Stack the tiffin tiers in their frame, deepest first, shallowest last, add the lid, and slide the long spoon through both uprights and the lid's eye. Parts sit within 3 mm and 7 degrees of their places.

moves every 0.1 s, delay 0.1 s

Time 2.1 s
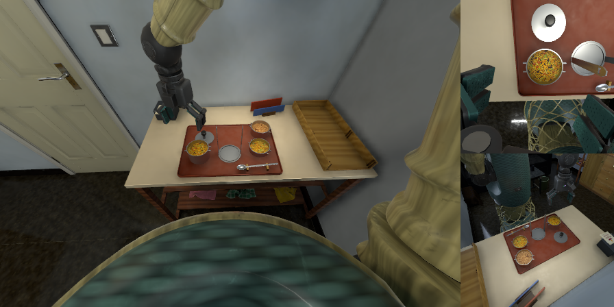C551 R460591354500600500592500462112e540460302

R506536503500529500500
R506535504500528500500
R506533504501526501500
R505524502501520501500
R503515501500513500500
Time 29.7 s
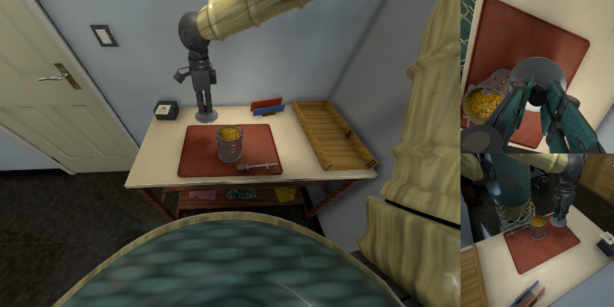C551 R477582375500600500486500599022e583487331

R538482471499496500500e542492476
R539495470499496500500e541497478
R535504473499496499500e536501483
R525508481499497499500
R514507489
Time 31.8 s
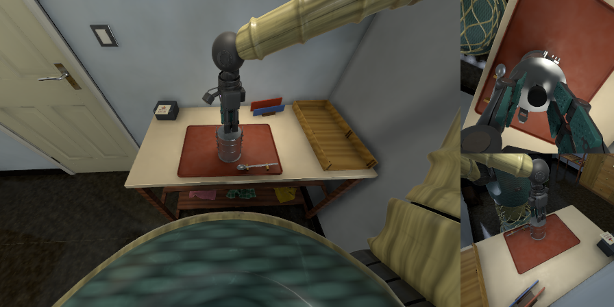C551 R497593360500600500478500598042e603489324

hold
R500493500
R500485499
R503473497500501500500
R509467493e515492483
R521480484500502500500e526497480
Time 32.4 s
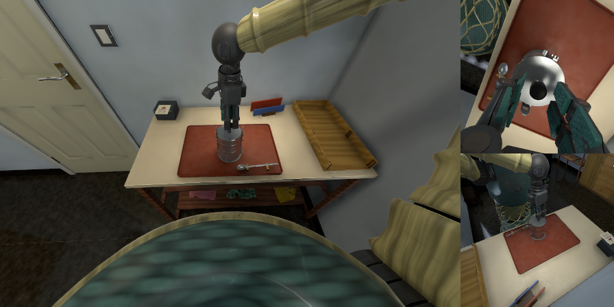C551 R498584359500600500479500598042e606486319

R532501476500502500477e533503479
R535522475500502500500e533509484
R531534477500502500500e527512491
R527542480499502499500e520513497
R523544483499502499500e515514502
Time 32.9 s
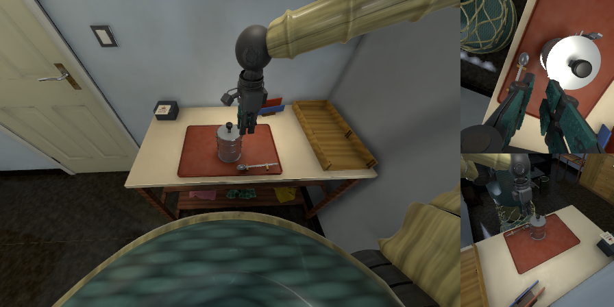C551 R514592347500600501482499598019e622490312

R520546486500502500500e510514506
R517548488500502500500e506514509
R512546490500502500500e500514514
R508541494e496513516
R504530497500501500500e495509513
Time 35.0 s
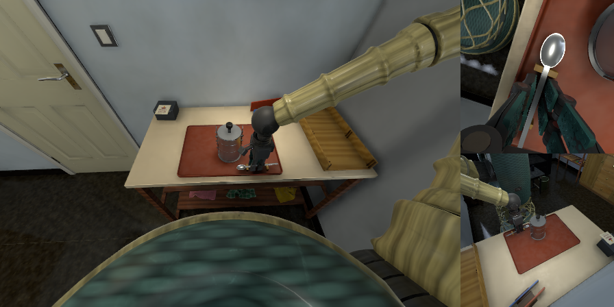C551 R524631340500600500487500599015e620502324

hold
hold
hold
hold
hold
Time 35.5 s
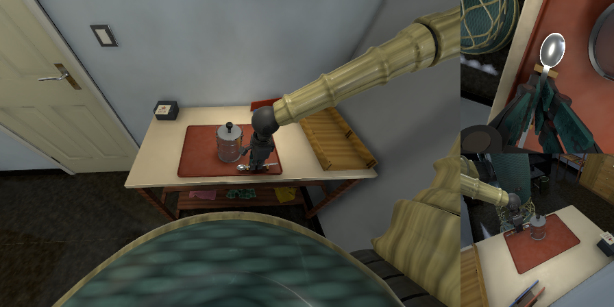C551 R525631340500600500487500599006e620502324

R499493500500501499500e502499498
R499487500500504500500e504496493
R500484501500514500500e503490489
R501483501500525500500e500486488
R501484502500530500500e498485488
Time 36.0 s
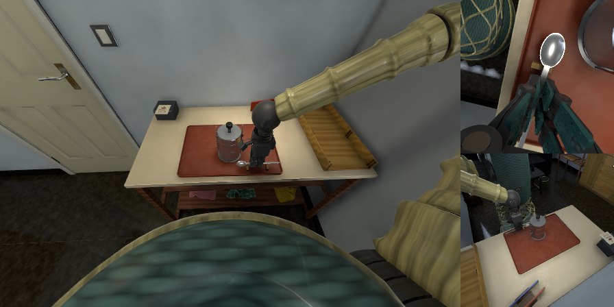C551 R525625340500600500508500600006e621498320

R501486503500531500500e497485489
R502487503500531500500e496486488
R502487504500531500500e496486488
R503487504500531500500e496486488
R503488505500530500500e495485488
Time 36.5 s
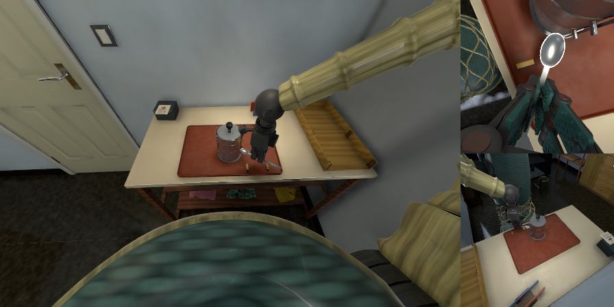C551 R526618342500600500562500578006e620490313

R503489505500530500500e494485488
R503488506500530499500e493485488
R504489506500531499500
R504489507500531500500
R505489507500530500500e494486488
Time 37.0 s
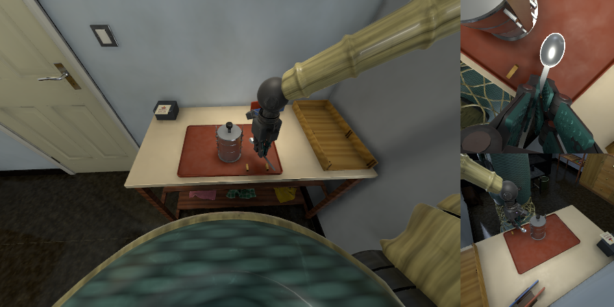C551 R528611346501600500595499531006e616481306

R505490507500530500500e493487489
R505491508500530500500e490485488
R504490508500530500500e488485488
R505490508500531500500e488485488
R505491508500531500500e486485488
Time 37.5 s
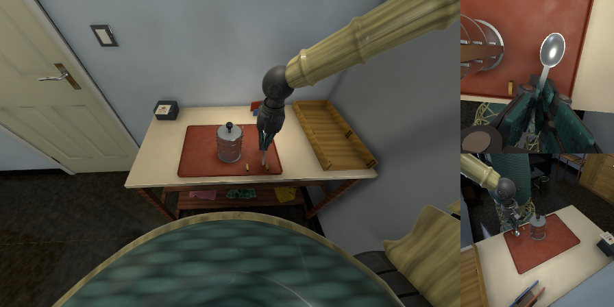C551 R531606350500600500595500468006e611474300

R505491509501530500500e485485488
R506492509501530499500e484485489
R506492509500531499500
R506492509500531500500
R506492509500530500500e483487490
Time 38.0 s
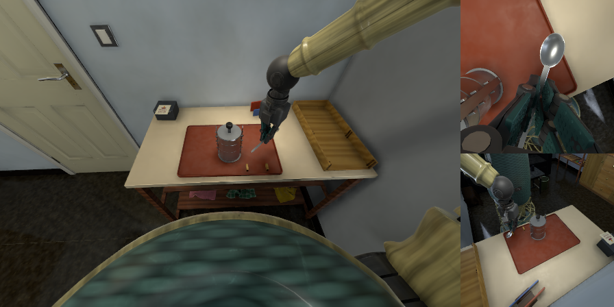C551 R534602355501600500565500424006e602465294

R506493509500530500500e482488492
R506493510501530500500e480488492
R505493510501530499500e479488492
R505494508500527499500e479490493
R505495507500523500500
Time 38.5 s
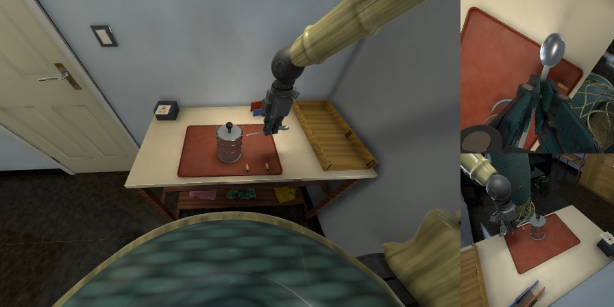C551 R538598360501600500511500401006e591459290

R503497504500513500500
R501499501500504500500
hold
hold
R495500500
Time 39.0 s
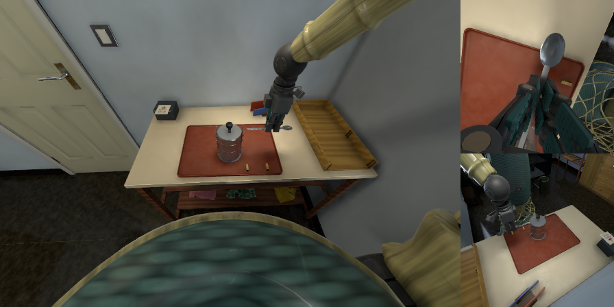C551 R538598361501600500503500400006e589458289

R491500500
R489500500
R487500499
R486500499
R484500499e492499504
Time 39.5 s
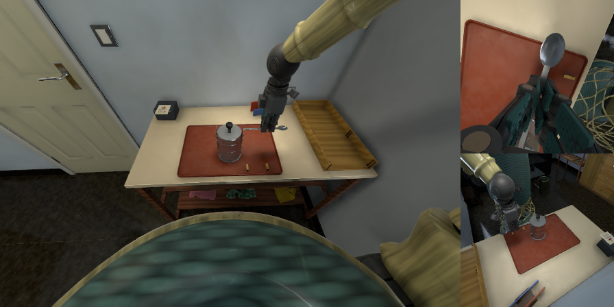C551 R532598361501600500503500400006e583457290

R481499499e490499505
R479499499500500501500e487499505
R478500499e487500505
R480500499e490501505
R485501500500500503500
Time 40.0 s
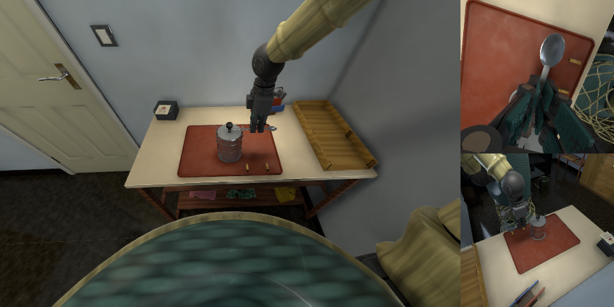C551 R522598360501600500503500400006e577457293

R490501500500500504500
R493502500500500505500
R493501500500501504532
R496501500
R498500500500500501500
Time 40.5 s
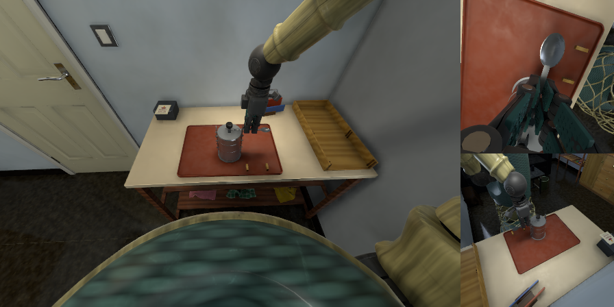C551 R517599360494600500502500400020e579459295

hold
R501500500
R507500500
R514501500
R525502500e520503496
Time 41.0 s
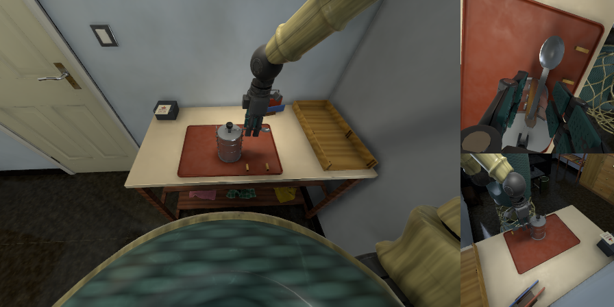C551 R520599361493600500503500400038e582459295

R531502500500499500500e526504494
R527502500e522503494
R518501500
R509501500
hold
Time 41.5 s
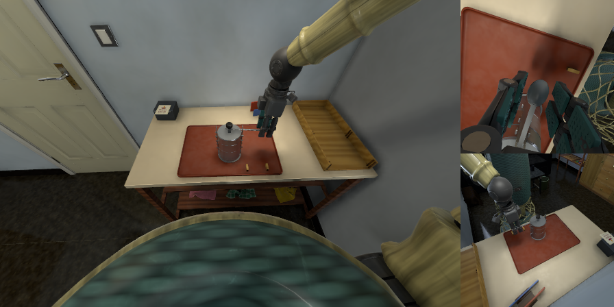C551 R532600361493600500504500400038e592461292

R500500500500500500500
hold
R499499500500500500474
hold
hold
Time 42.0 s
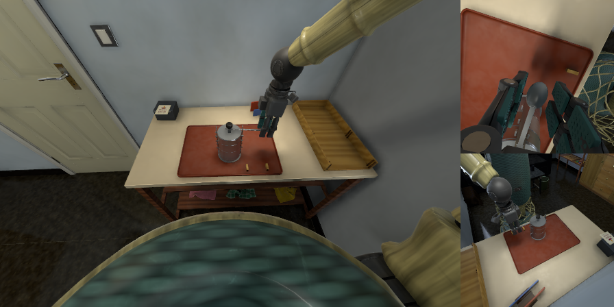C551 R532600361493600500504500400024e592461292

R500500500
hold
R497498500500500498500
R495496500500500495500
R492495500500500494500
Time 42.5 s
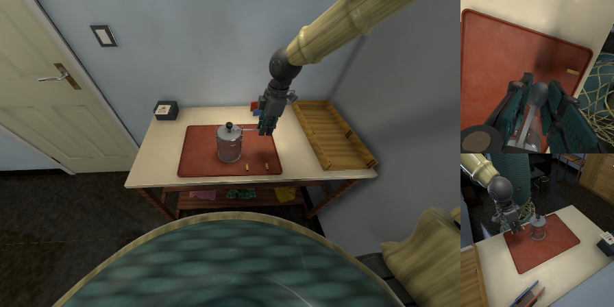C551 R531599361496600500504500400023e588459292

R491495500500500495500
R490497500
R489499499
R488500499
R487500499
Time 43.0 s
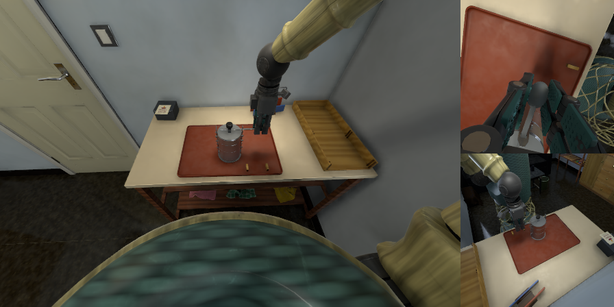C551 R526598361501600500504500400023e579457292

R486500500e493500504
R486500500e493501504
R487500500e493500503
R489500500e493500503
R494500500e496500502
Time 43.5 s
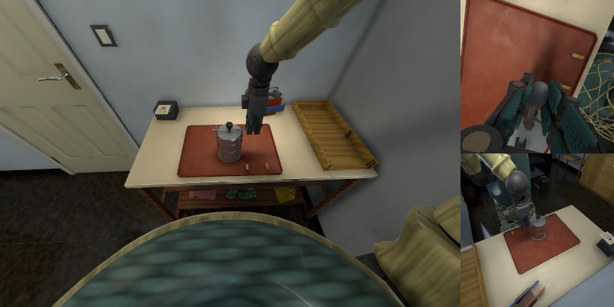C551 R519598360501600500504500400023e574457294

Re499500500
hold
hold
R499500500
R499501500501500500521
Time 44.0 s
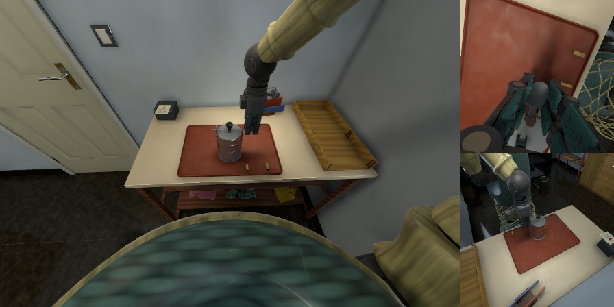C551 R518598360501600500504500400023e574457294

hold
hold
hold
R500499500
R501494500
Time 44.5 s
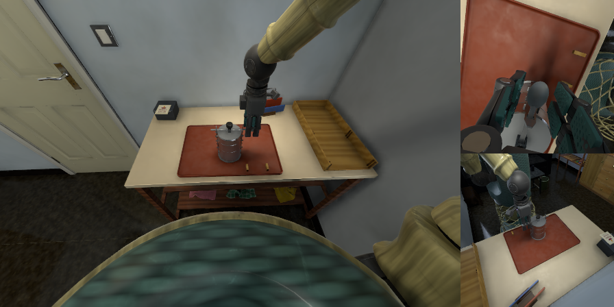C551 R518598360501600500504500400044e574457294

R502487500500500500540
R506475499500500500540e518496485
R509465499500500500540
R511460500499500500532
R510461500499499500500e521496477
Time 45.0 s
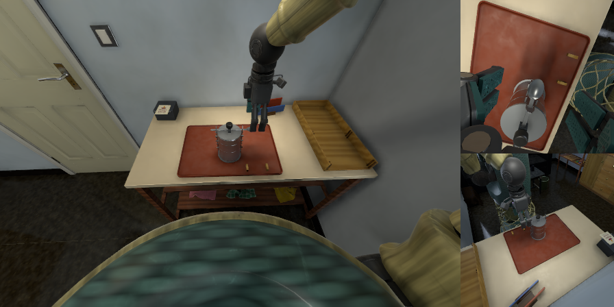C551 R522584360500600500504500400106e582454285

R508471501e517498483
R506483500500500500500e509499490
R501492500
R499497500
hold
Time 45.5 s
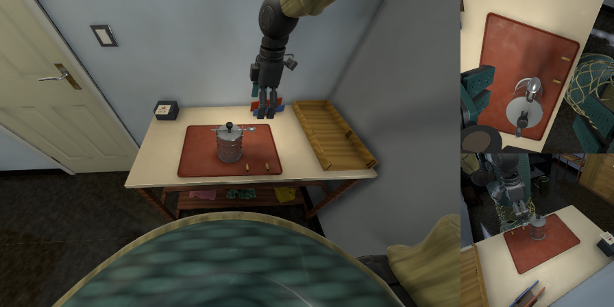C551 R524575360500600500504500400112e587454279

hold
hold
hold
hold
hold
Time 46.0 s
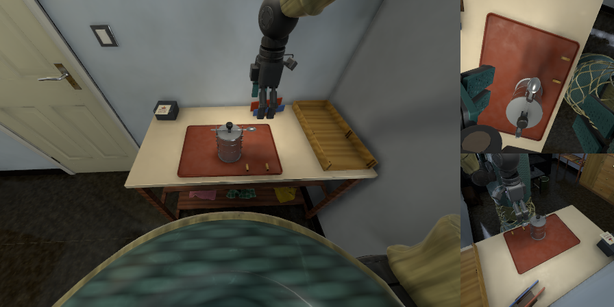C551 R524575360500600500504500400112e587454279

hold
hold
hold
hold
hold
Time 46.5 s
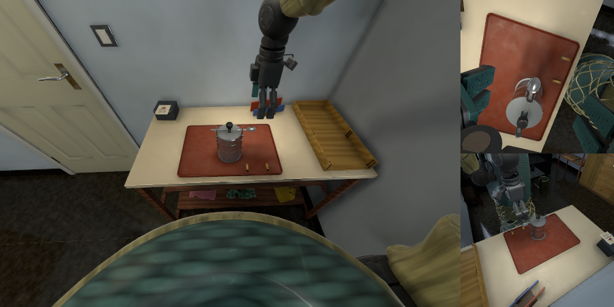C551 R524575360500600500504500400112e587454279

done
